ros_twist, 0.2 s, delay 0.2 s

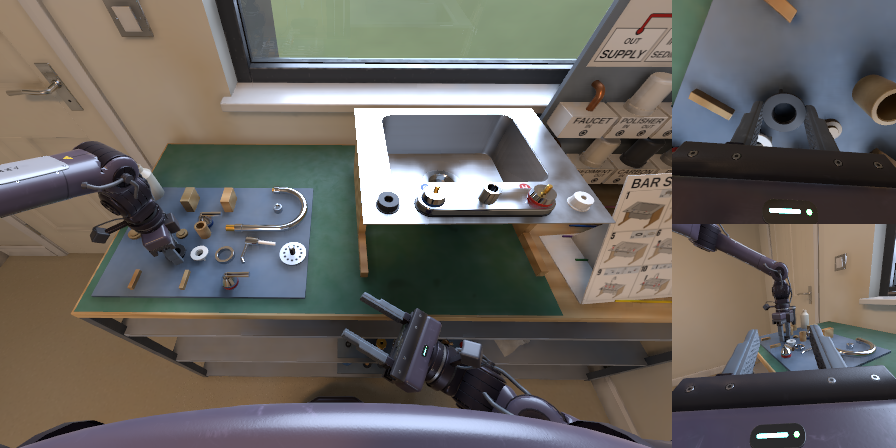R 288 -37 183, 46 86 19, 88 -47 0, 57. L 506 403 29, 0 -1 -100, 86 50 0, 46. Base. Head 0 53. Camera 128 1 648, 60 0 -80, 0 -100 0

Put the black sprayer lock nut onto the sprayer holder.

right_twist: {linear: {x: 0.104, y: 0.034, z: -0.002}, angular: {x: 0.00, y: 0.00, z: -0.34}}
right_gripper: {position: 0.065}
left_twist: {linear: {x: -0.023, y: -0.067, z: 0.088}, angular: {x: 0.00, y: 0.00, z: 0.09}}
left_gripper: {position: 0.037}
cmd_vel: {linear: {x: 0.000, y: 0.000}, angular: {z: 0.00}}
head: {pan: 0.00, tilt: 0.00}
